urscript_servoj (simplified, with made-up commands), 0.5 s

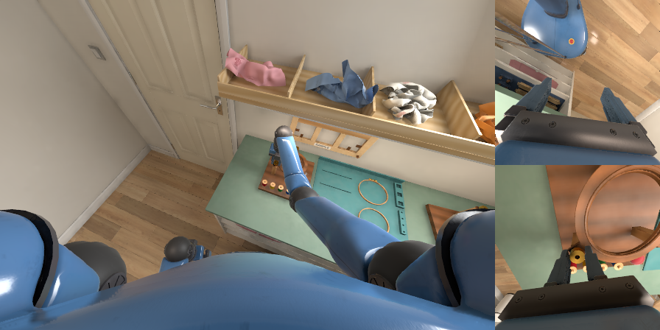R joints -6 32 63 0 -95 -157, 622 -163 968, 0 0 -100, -30 -96 0, 29. L joints -3 -46 136 0 -90 3, 161 212 946, 0 0 -100, 0 100 0, 94. Torso joints 822. Base. Camera 100 0 1735, 55 0 -84, 0 -100 0
right: servoj([-0.0970, 0.5658, 1.0935, -0.0001, -1.6609, -2.7448])
right: rq_move(175)
left: servoj([-0.0472, -0.8076, 2.3715, 0.0000, -1.5642, 0.0472])
left: rq_move(0)
set_torso([0.822])
set_base([0.000, 0.000, 0.0000])

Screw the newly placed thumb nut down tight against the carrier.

right: servoj([-0.0961, 0.5669, 1.0901, 0.0018, -1.6594, -1.7424])
right: rq_move(209)
set_base([0.000, 0.000, 0.0003])
